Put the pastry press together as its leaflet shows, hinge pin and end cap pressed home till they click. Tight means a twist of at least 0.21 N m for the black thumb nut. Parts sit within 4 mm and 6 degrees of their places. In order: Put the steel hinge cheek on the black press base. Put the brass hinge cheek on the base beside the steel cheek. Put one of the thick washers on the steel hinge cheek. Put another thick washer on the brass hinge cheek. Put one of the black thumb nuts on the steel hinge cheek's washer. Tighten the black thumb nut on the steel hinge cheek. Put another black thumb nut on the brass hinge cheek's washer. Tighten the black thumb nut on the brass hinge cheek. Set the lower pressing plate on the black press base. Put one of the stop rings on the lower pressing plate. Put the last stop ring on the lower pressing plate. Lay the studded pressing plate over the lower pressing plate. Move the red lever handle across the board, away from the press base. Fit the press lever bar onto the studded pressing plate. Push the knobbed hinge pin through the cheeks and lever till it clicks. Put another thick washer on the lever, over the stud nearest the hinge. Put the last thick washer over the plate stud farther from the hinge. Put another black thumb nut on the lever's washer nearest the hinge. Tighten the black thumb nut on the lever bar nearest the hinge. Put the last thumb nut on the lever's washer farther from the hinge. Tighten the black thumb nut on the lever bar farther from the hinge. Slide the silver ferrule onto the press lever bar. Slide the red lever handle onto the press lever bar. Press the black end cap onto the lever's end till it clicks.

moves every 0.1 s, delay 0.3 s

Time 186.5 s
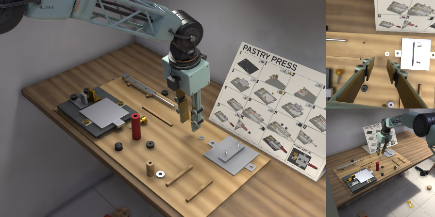C537 R523685483512598513564502423044e418559417

R537503474502498496500
R529506480502498496500
R517513489
R507516496
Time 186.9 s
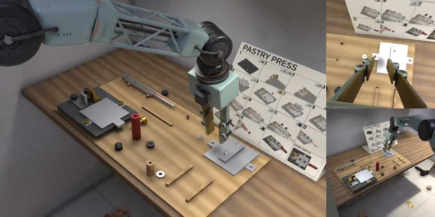C537 R543685469516597516568501427044e427570407

R502513501
R500503501
hold
hold
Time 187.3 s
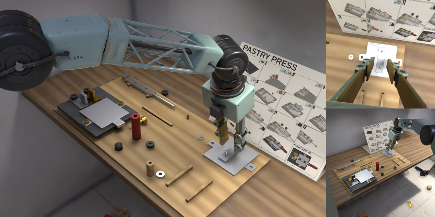C537 R551690463518597518570501429044e431579403

R500503501
R501506501
R502512502
R503514503
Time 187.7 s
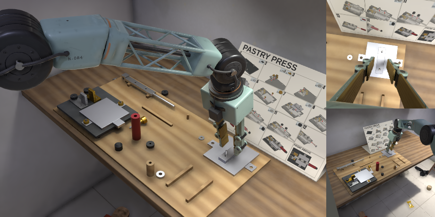C537 R551691463519597518570500428044e431578403

R502513503
R502509502
hold
hold
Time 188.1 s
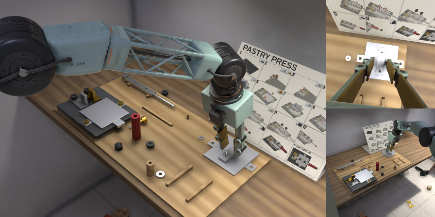C537 R552695464518597518570500428044e432583404

hold
R500500500500500500460
R500501500500500500460
R500500500500500500460
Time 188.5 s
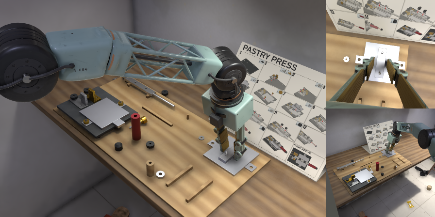C537 R553697464519597518570500428044e432585404

R500500500500500500461
hold
hold
hold
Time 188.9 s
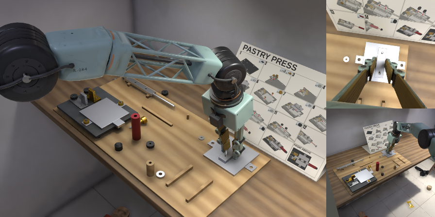C537 R553697464519597518570500428028e432585404

hold
R498491501500501500500
R494482502500502500500
R484474507500506501500
R473470512499511502500
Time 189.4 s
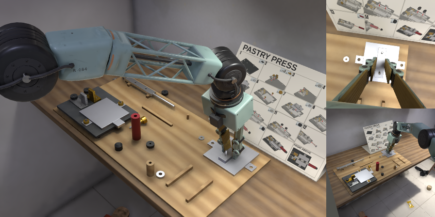C537 R553697464519597518570500428028e432585404

R461467518498516503500
R452460522498519504500
R448459524498521504500
R446462525498522505500
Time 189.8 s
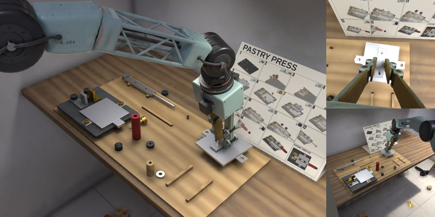C537 R544687468520597516560501420028e427570406

R446471525497522505500
R446480525497522504500
R447490526498522503500
R446495526499522502500
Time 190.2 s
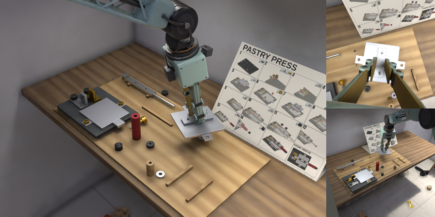C537 R522671478521597509531502405028e412545414

R446498525499522502500
R446499525498522502500
R446498525498522502500
R446499525498522501500
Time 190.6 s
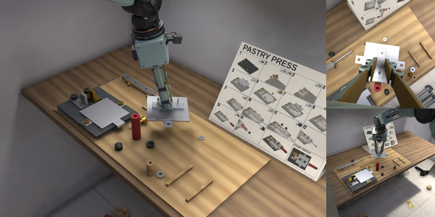C537 R499668489521598500498501400028e399532424

R447502526499522500500
R446507526498522499500
R447516525498522499500
R448525525499521499500
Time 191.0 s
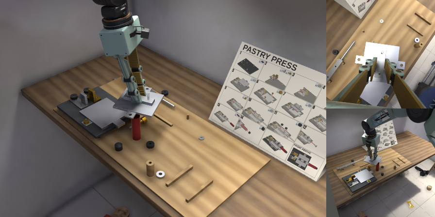C537 R475668500520598492465499406028e386527435

R456529521499517499500
R466528516499513499500
R480521509500508499500
R491513504501504500500
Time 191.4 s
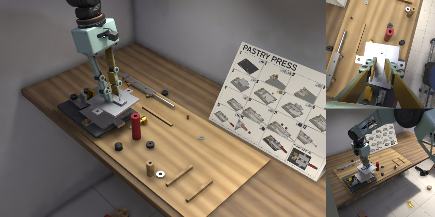C537 R453677510519597484437500423028e375529447

R497505500
hold
hold
hold
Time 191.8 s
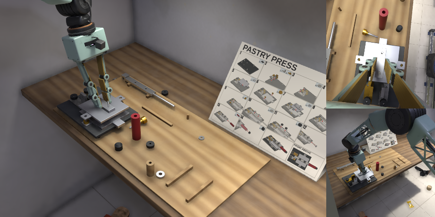C537 R445685514519596481429500430028e371534454

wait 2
R500498501
hold
R500498500
hold
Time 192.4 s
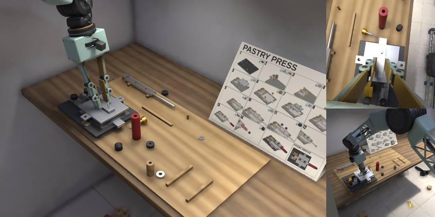C537 R445685514518597482429500430028e371534454

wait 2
R500499499
R500500498
R500501499
R500501500
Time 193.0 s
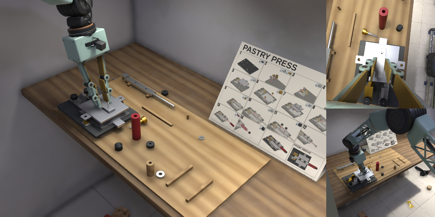C537 R445685514518597482429500430028e371534454

R500502500
R500502500
R500502500
R500502500
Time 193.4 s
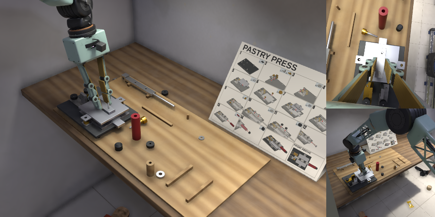C537 R445686513518597481429500430028e372534454

R500502500
R500502500
hold
hold
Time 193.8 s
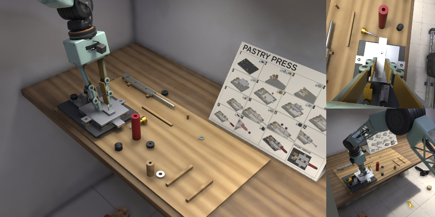C537 R445688513518597481429500430028e372535454

hold
R500500500500500500510
R500500500500500500509
hold
R499500500500500500500
